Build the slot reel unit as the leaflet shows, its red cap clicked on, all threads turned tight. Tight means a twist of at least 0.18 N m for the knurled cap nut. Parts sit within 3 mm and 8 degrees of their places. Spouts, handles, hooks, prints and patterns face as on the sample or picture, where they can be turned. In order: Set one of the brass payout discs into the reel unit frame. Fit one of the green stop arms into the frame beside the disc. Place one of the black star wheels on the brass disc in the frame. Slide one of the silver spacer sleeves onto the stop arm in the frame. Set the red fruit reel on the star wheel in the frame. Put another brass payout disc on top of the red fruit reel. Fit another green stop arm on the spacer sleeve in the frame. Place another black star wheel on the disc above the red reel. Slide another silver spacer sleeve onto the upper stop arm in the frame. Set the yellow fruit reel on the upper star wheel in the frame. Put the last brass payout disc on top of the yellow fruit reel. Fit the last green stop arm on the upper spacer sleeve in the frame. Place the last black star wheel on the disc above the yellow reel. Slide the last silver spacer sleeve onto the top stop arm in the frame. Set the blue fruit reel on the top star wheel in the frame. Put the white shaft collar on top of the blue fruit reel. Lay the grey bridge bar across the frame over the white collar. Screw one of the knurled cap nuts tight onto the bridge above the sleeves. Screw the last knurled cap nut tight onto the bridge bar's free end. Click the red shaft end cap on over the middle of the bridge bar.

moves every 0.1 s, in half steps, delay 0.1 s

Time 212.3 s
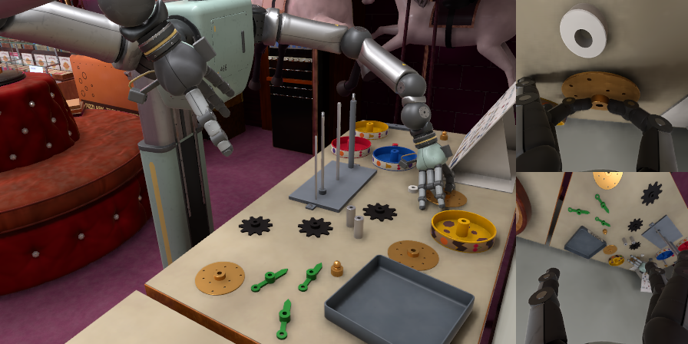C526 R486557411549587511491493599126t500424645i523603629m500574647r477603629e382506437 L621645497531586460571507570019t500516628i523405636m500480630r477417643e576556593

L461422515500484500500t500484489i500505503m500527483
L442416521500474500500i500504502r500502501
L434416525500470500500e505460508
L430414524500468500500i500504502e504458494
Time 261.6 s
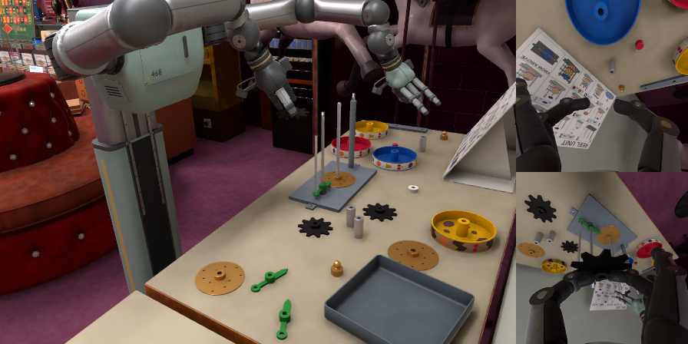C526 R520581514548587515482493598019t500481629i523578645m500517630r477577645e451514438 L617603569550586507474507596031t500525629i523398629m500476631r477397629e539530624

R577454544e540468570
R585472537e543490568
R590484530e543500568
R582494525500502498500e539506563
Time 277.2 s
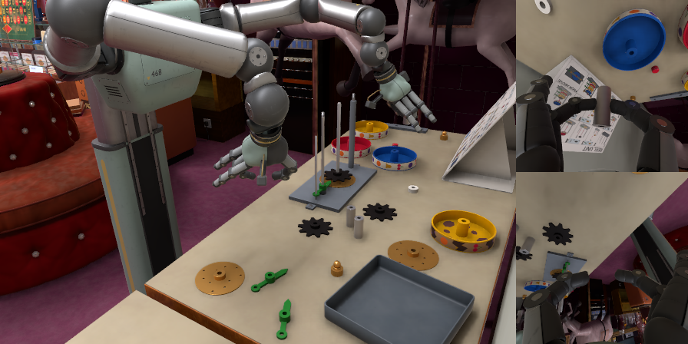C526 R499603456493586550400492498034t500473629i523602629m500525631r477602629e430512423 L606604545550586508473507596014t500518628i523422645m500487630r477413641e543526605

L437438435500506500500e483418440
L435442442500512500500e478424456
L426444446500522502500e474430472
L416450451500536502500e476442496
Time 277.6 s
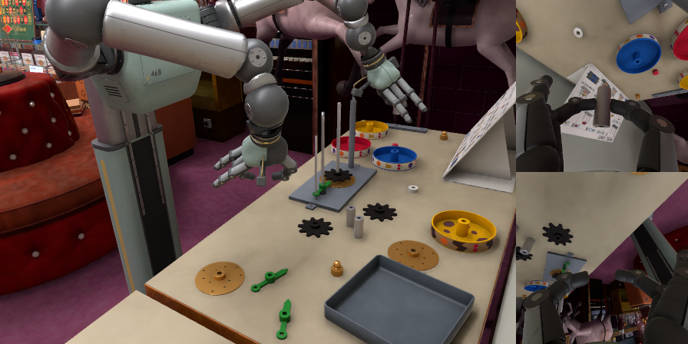C526 R499603456493586550400492498034t500473629i523602629m500525631r477602629e430512423 L593591531551586506478507597014t500518628i523422645m500487630r477413641e540508595

L411456459500548500500e480458518
L406462466500556500500e487474537
L406466470500562500500e492488548
L406468470500566502500e492492549
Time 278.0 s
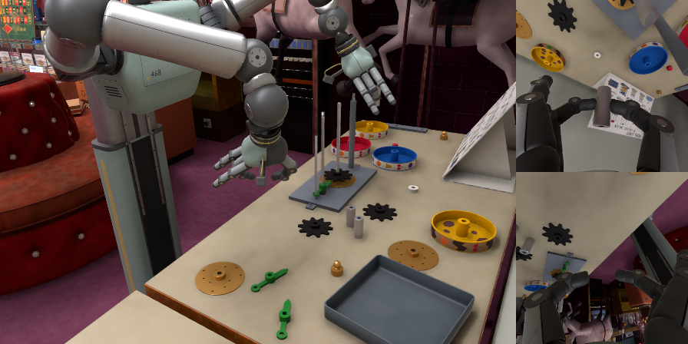C526 R499603456493586550400492498034t500473629i523602629m500525631r477602629e430512423 L573582521550586489511506599014t500518628i523422645m500487630r477413641e535498599

L402470470500568502500e496504548
L406470472498566500500e499512542
L410468472498564500500
L422474475500554500500
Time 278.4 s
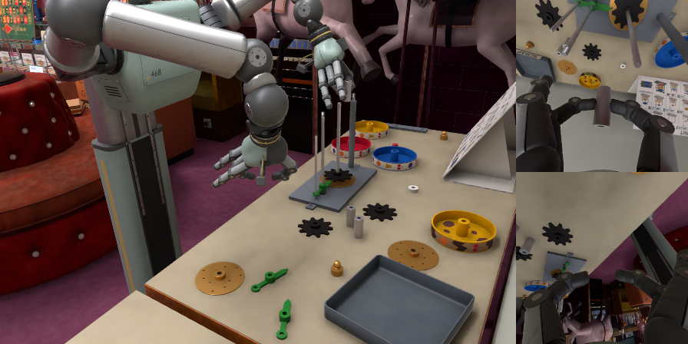C526 R499603456493586550400492498034t500473629i523602629m500525631r477602629e430512424 L553576514538586467558506581014t500518628i523422645m500487630r477413641e533497609

L436480479500546500500
L457494484500530502500
L476508494500516502500
L490510499
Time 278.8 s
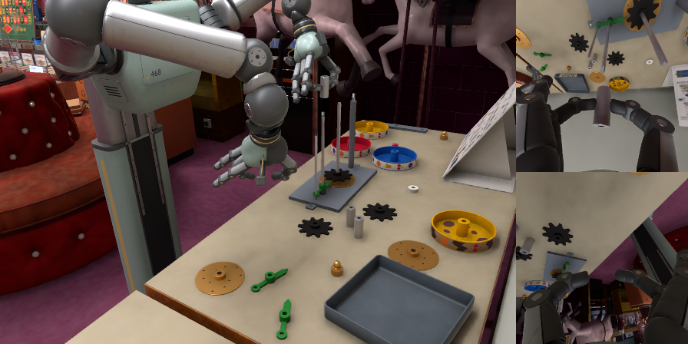C526 R499603456493586550400493498034t500473629i523602629m500525631r477602629e430512424 L539572509525586456581506558014t500518628i523422645m500487630r477413641e533498613

hold
hold
hold
L498506498
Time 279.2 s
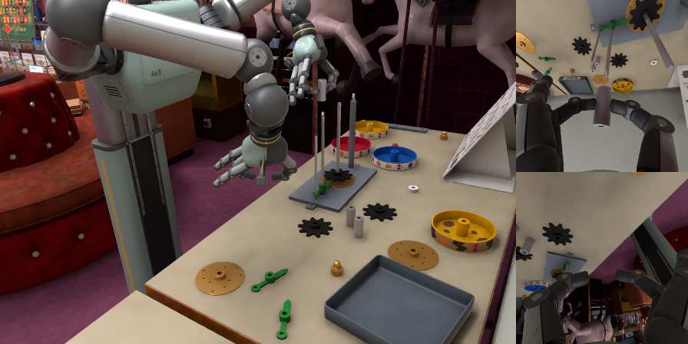C526 R499603456493586550400492498034t500473629i523602629m500525631r477602629e430512424 L538573508523586455583507555014t500518628i523422645m500487630r477413641e533499613

L500518498
L500522498
L500518498
L498508500
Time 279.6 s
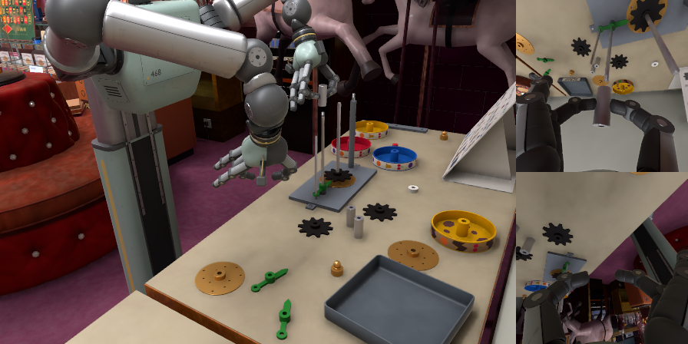C526 R499603456493586550400492498034t500473629i523602629m500525631r477602629e430512424 L538577508523587455583507555014t500518628i523422645m500487630r477413641e534501612

hold
hold
hold
hold
hold
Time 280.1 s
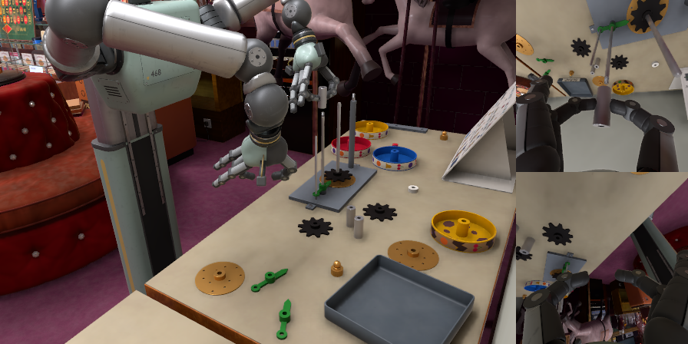C526 R499603456493586550400493498034t500473629i523602629m500525631r477602629e430512424 L538578508523586455583507555014t500518628i523422645m500487630r477413641e535501612

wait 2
L498500502
L500504500
L500508498502502500500
L500508498504502500500
L500508500
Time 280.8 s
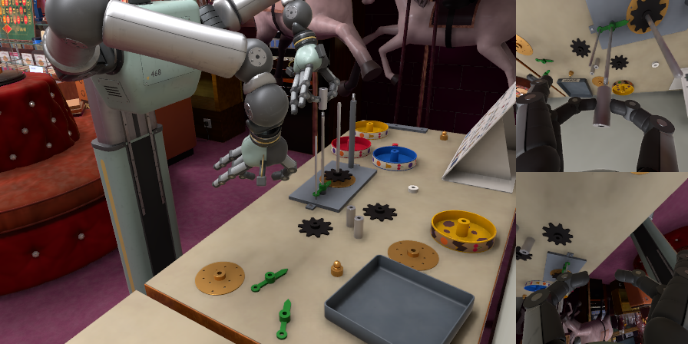C526 R499603456493586550400492498034t500473629i523602629m500525631r477602629e430512424 L538579507523587456583506555014t500518628i523422645m500487630r477413641e535502611

L500508500
L498506502
L498506502
L498508502
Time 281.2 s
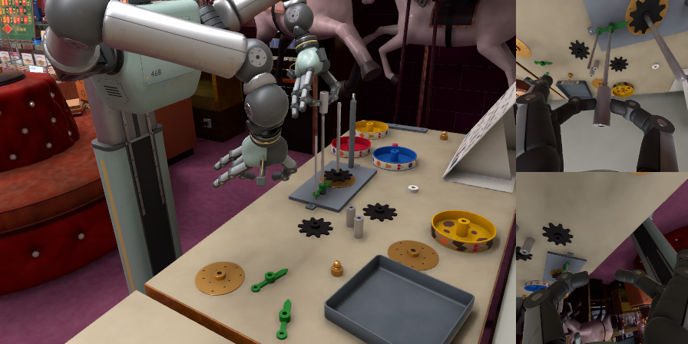C526 R499603456493586550400492498034t500473629i523602629m500525631r477602629e430512424 L539581507522587457583506555014t500518628i523422645m500487630r477413641e536502610

L498506500
L498504500
Le499494494
hold
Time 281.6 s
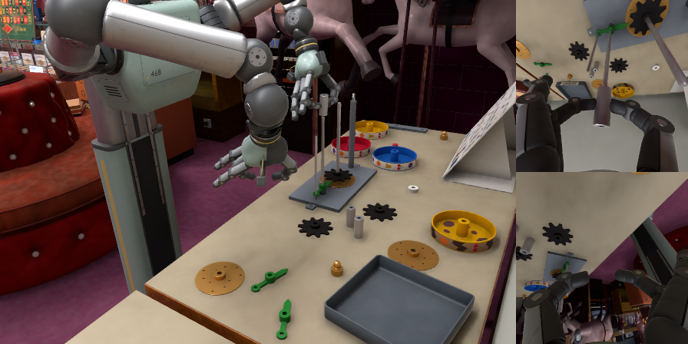C526 R499603456493586550400493498034t500473629i523602629m500525631r477602629e430512424 L539583507522587457583506555014t500518628i523422645m500487630r477413641e536503610

hold
hold
hold
L498504500
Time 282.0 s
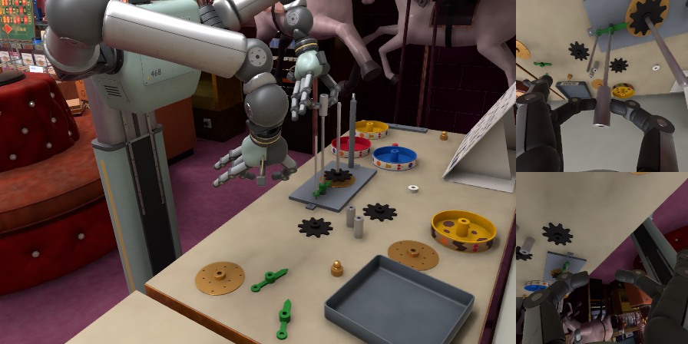C526 R499603456493586550400493498034t500473629i523602629m500525631r477602629e430512424 L539583507522587457583506555014t500518628i523422645m500487630r477413641e536502610

L498522500
L498544500
L500568500
L500586500
